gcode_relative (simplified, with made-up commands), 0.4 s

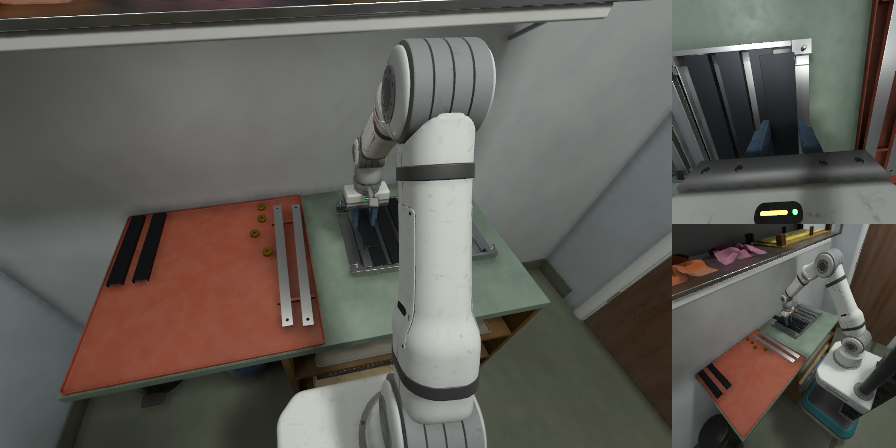R 557 -50 912, -4 1 -100, 2 100 1, 37. Base. Camera 2 135 1519, 67 -13 -73, -19 -98 0

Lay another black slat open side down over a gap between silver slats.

G91 G1 X-11.6 Y-96.8 Z-2.3 A-0.2 B0.4 C-0.5 S27.5
